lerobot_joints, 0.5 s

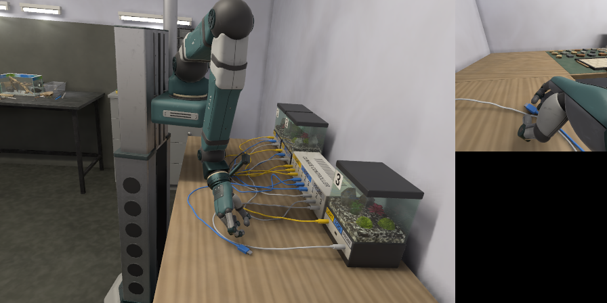R joints 61 62 136 -72 57, 298 -362 37, 66 -16 -74, -23 -97 0, 17, tips 17 25 107, 17 69 108, 6 44 73. Torso joints 719. Base. Camera 284 -1004 491, -7 93 -35, 99 11 8
{"j1.pos": 61.5, "j2.pos": 61.8, "j3.pos": 135.7, "j4.pos": -71.6, "j5.pos": 56.5, "grip.pos": 17, "thumb_x.pos": 16.7, "thumb_y.pos": 24.6, "thumb_z.pos": 107.5, "index_x.pos": 17.1, "index_y.pos": 68.6, "index_z.pos": 107.5, "middle_x.pos": 5.9, "middle_y.pos": 43.7, "middle_z.pos": 73.5, "t1.pos": 718.7, "forward.pos": 0.0, "left.pos": 0.0, "turn_left.pos": 0.0}

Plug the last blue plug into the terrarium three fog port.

{"j1.pos": 63.7, "j2.pos": 64.0, "j3.pos": 135.4, "j4.pos": -73.7, "j5.pos": 57.0, "grip.pos": 18, "thumb_x.pos": 16.5, "thumb_y.pos": 24.8, "thumb_z.pos": 107.2, "index_x.pos": 16.9, "index_y.pos": 68.9, "index_z.pos": 107.5, "middle_x.pos": 5.7, "middle_y.pos": 43.7, "middle_z.pos": 73.7, "t1.pos": 718.7, "forward.pos": 0.0, "left.pos": 0.0, "turn_left.pos": 0.0}
